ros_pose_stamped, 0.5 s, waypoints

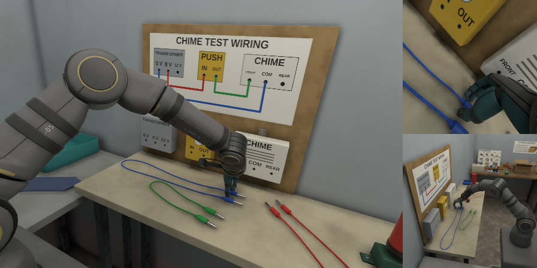R 540 -248 872, 0 0 -100, 100 1 0, 25, tips 13 20 104, 18 58 105, 3 58 105. Base. Camera -10 -356 1243, 88 35 -33, 40 -91 9
pose: {position: {x: 0.5397, y: -0.2476, z: 0.8721}, orientation: {x: 0.703, y: 0.711, z: 0.001, w: 0.000}}
gripper: {position: 0.0250}
thumb: {thumb_x: 0.0127, thumb_y: 0.0202, thumb_z: 0.1043}
index: {index_x: 0.0177, index_y: 0.0578, index_z: 0.1053}
middle: {middle_x: 0.0035, middle_y: 0.0578, middle_z: 0.1049}
base: {forward: 0.0000, left: 0.0000, turn_left: 0.000}

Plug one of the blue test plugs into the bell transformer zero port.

pose: {position: {x: 0.5394, y: -0.2476, z: 0.8690}, orientation: {x: 0.703, y: 0.711, z: 0.001, w: 0.000}}
gripper: {position: 0.0120}
thumb: {thumb_x: 0.0127, thumb_y: 0.0253, thumb_z: 0.1033}
index: {index_x: 0.0177, index_y: 0.0536, index_z: 0.1045}
middle: {middle_x: 0.0035, middle_y: 0.0560, middle_z: 0.1050}
base: {forward: 0.0000, left: 0.0001, turn_left: 0.000}
